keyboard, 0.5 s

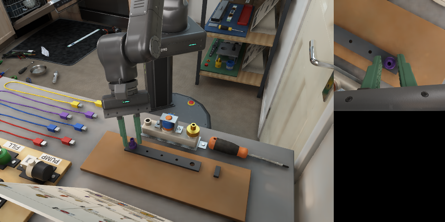R -91 480 419, 10 90 -43, -97 0 -23, 24. Camera 527, 0 67 74, 100 0 0

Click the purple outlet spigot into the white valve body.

> x24
